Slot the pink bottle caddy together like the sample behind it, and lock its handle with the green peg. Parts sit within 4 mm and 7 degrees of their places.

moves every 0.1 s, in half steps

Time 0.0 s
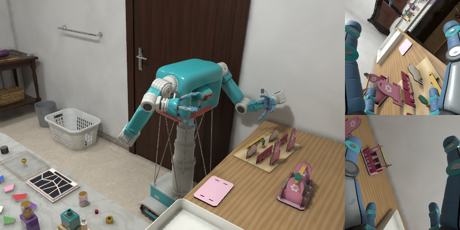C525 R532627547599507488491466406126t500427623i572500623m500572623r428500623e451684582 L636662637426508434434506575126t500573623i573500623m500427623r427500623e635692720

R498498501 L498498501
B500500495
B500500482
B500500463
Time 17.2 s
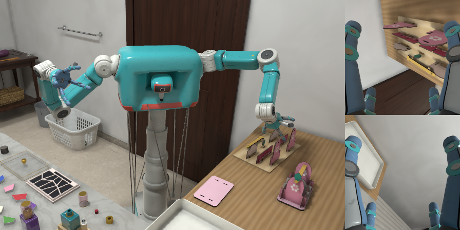C525 R410592511576507435441466427126t500427623i572500623m500572623r428500623e362649584 L635652561557559557523555420126t500573623i573500623m500427623r427500623e619579588

L515494516506496493500
L505498507
hold
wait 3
L498496501
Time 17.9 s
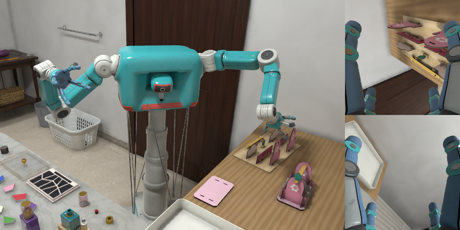C525 R410592511576507435441466427126t500427623i572500623m500572623r428500623e362649584 L637652562558557559525556421126t500573623i573500623m500427623r427500623e619579589

L499494503
hold
hold
hold
L498500501t500492500i492500500m500508500r508500500
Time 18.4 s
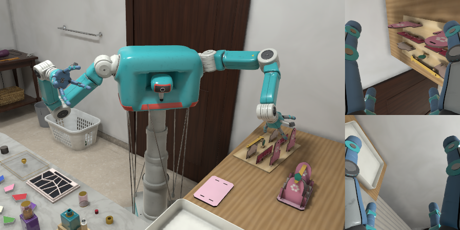C525 R410592511576507435441466427126t500427623i572500623m500572623r428500623e362649584 L637651562558557559525556421126t500572623i572500623m500428623r428500623e619579589

L498502501t500488500i488500500m500512500r512500500
L497506499t500489500i489500500m500511500r511500500
L497508497t500491499i490500499m500511499r510500499
L495510498t500494500i489500500m500511500r511500500
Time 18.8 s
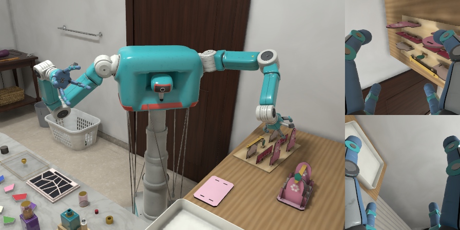C525 R410592511576507435441466427126t500427623i572500623m500572623r428500623e362649584 L636653561558557559525556421102t500558623i557500623m500443623r443500623e619580588

L493514498t500495500i489500500m500511500r511500500
L493516498t500495500i488500500m500512500r512500500
L494518496500502500500t500494500i488500500m500512500r512500500
L492520495t500492500i488500500m500512500r512500500
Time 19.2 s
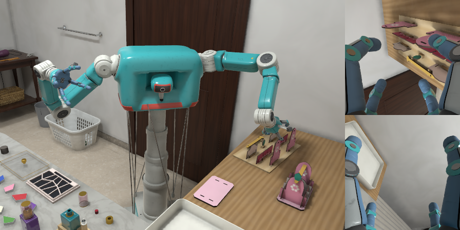C525 R410592511576507435441466427126t500427623i572500623m500572623r428500623e362649584 L635658561558557558525556421081t500551623i544500623m500457623r456500623e618583586

L492524495t500491500i488500500m500512500r512500500
L492526495t500491500i488500500m500512500r512500500
L490528495t500491500i488500500m500512500r512500500
L490530497501502502500t500488500i487500500m500513500r513500500
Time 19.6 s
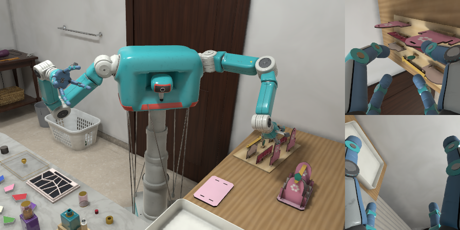C525 R410592511576507435441466427126t500427623i572500623m500572623r428500623e362649584 L633664559558557558524556421056t500540623i530500623m500470623r470500623e616587583

L495530498t500488500i488500500m500512500r512500500
L498528501t500488500i494500500m500506500r506500500
L501524502t500487500i495500500m500504500r505500500
L502522506t500496499i493500498m500507498r507500498
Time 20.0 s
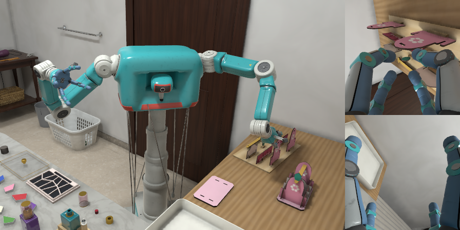C525 R410592511576507435441466427126t500427623i572500623m500572623r428500623e362649584 L632670559558557558523557421032t500524623i521500624m500479624r479500624e615591581

L505520507t500487494i477500489m500523489r523500489
L507518508t500497499i496500499m500504499r504500499
L508516510t500488496i488500493m500512493r512500493
L509514512t500503503i511500505m500489505r489500505
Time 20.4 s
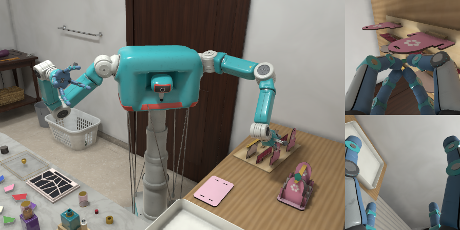C525 R410592511576507435441466427126t500427623i572500623m500572623r428500623e362649584 L634675561558557558523557421010t500515620i508500618m500492618r492500618e615594582

L509510512t500503503
L508508510t500505503
L507508508
L507506508m500498500
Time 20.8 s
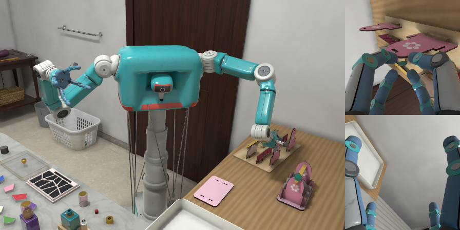C525 R410592511576507435441466427126t500427623i572500623m500572623r428500623e362649584 L636677563558557558523557421025t500520623i519500623m500481623r481500623e616595583

L507504508
L504502505i501500500r499500500
L501500504
hold
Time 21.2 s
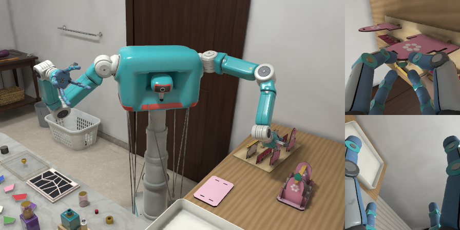C525 R410592511576507435441466427126t500427623i572500623m500572623r428500623e362649584 L636678564558557558523557421026t500520623i519500623m500481623r481500623e616596583

hold
hold
L505504507
L511510513500502500500
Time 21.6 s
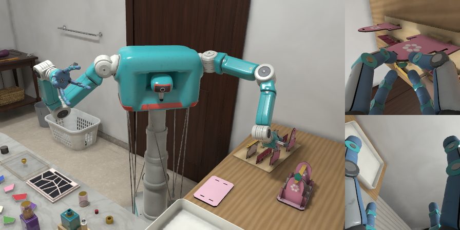C525 R410592511576507435441466427126t500427623i572500623m500572623r428500623e362649584 L637679565558557558523557421026t500520623i520500623m500481623r480500623e616596583

L517514517
L520516520
L521516522
L520516520
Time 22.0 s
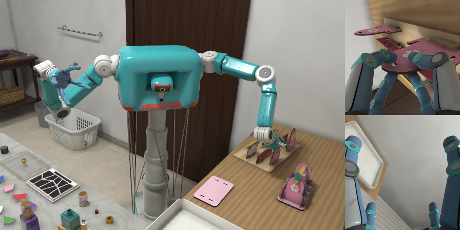C525 R410592511576507435441466427126t500427623i572500623m500572623r428500623e362649584 L642683569559557558523557421026t500520623i520500623m500481623r480500623e618598586

L517514517
L511510513
L505504507
hold
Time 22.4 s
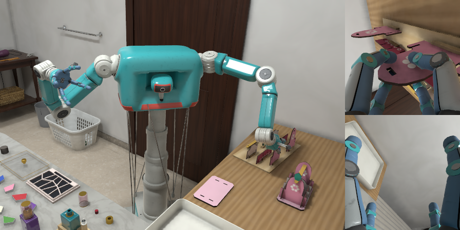C525 R410592511576507435441466427126t500427623i572500623m500572623r428500623e362649584 L644685571559557558523557421026t500520623i520500623m500481623r480500623e619599587

hold
L500496500t500495500i494500500m500505500r506500500
hold
Lt500495500i494500500m500505500r506500500
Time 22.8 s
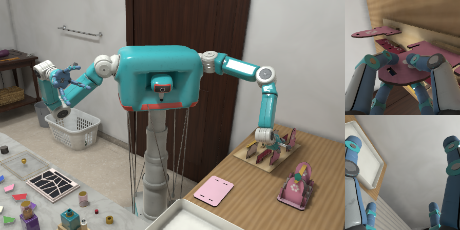C525 R410592511576507435441466427126t500427623i572500623m500572623r428500623e362649584 L644685571559557558523557421018t500516623i515500624m500484623r485500624e619599587

Lt500495500i494500500m500505500r506500500
Lt500495500i494500500m500505500r506500500
Lt500495500i494500500m500505500r506500500
Lt500495500i493500499m500505500r507500499
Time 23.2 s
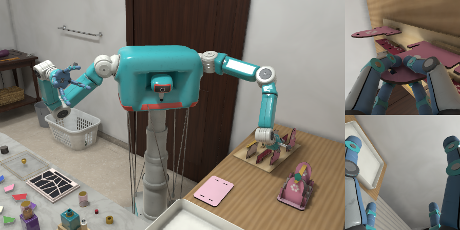C525 R410592511576507435441466427126t500427623i572500623m500572623r428500623e362649584 L644685571559557558523557421009t500511624i510500624m500489624r489500625e619599587

Lt500499500i497500499m500502500r503500499
Lt500487492i480500487m500519488r521500487
Lt500476481i465500469m500534471r535500469
Lt500470472i459500454m500539457r541500454
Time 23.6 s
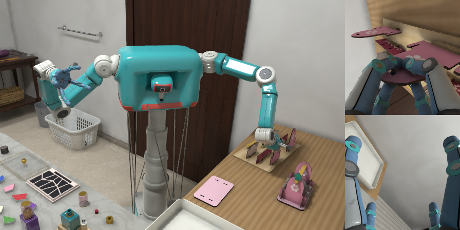C525 R410592511576507435441466427126t500427623i572500623m500572623r428500623e362649584 L644685571559557558523557421002t500508622i508500623m500492622r492500623e619599587

Lt500471474i460500456m500538459r540500455
Lt500472475
Lt500473476r540500456
hold
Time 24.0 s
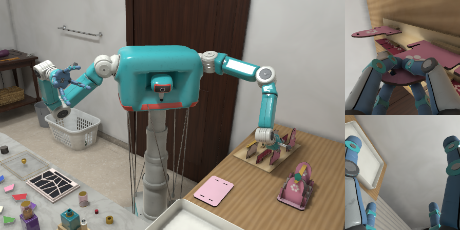C525 R410592511576507435441466427126t500427623i572500623m500572623r428500623e362649584 L644685571559557558523557421002t500507622i508500623m500492622r492500623e619599587

hold
L500484500
L497472499499502498500
L481466488499508498500
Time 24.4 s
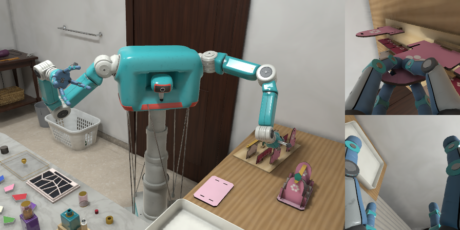C525 R410592511576507435441466427126t500427623i572500623m500572623r428500623e362649584 L643682570560556557522557421002t500507622i508500623m500492622r492500623e619597588

L460468474499516498500
L437476457500526500500
L420486447500532500500
L414490443502534499500e458496450
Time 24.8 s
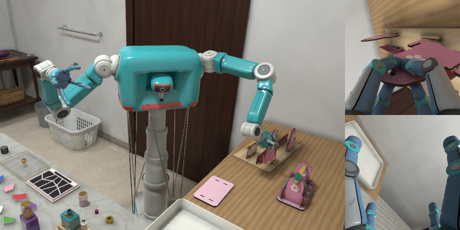C525 R410592511576507435441466427126t500427623i572500623m500572623r428500623e362649584 L629677560570556544505557418002t500507621i508500623m500492622r492500623e616594582

L412490443502536499500e453494449
L414490443500536500500
L414490443500534500500
L414490443502534499500
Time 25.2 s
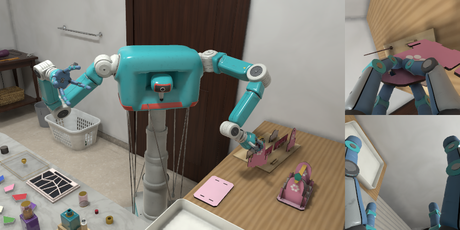C525 R410592511576507435441466427126t500427623i572500623m500572623r428500623e362649584 L610676546579556524484557420002t500507621i508500623m500492622r492500623e605594572

L414490443502536499500
L414490443500536500500
L414490443500536500500
L416490442500536500500
